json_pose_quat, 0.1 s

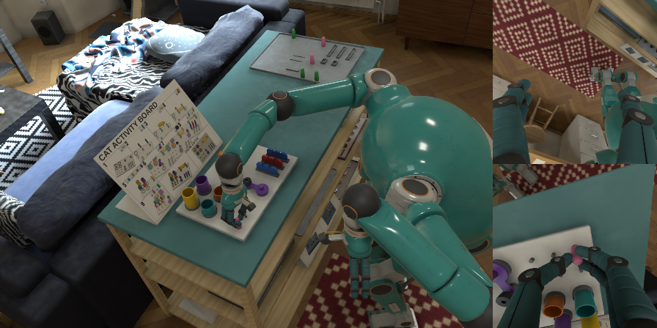R 556 125 859, 5 2 -100, 63 78 5, 3, tips 0 -10 144, 12 8 146, -12 11 146. L 240 378 1008, 0 0 -100, 0 -100 0, 126, tips 0 75 145, 12 -74 147, -12 -74 147. Base. Camera 342 900 1923, 13 -68 -72, -99 -4 -14
{"right": {"position": [0.556, 0.125, 0.859], "rotation": [0.021, 0.333, 0.942, 0.020], "gripper": 0.003, "thumb": [0.000, -0.010, 0.144], "index": [0.012, 0.008, 0.146], "middle": [-0.012, 0.011, 0.146]}, "left": {"position": [0.240, 0.378, 1.008], "rotation": [0.000, 1.000, 0.000, 0.002], "gripper": 0.126, "thumb": [0.000, 0.075, 0.145], "index": [0.012, -0.074, 0.147], "middle": [-0.012, -0.074, 0.147]}, "base": [0.000, 0.000, 0.000]}

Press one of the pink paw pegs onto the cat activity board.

{"right": {"position": [0.557, 0.126, 0.858], "gripper": 0.000, "thumb": [0.000, 0.011, 0.133], "index": [0.012, -0.007, 0.138], "middle": [-0.012, -0.006, 0.138]}, "left": {"position": [0.242, 0.378, 1.007], "rotation": [0.000, 1.000, 0.000, 0.001]}}
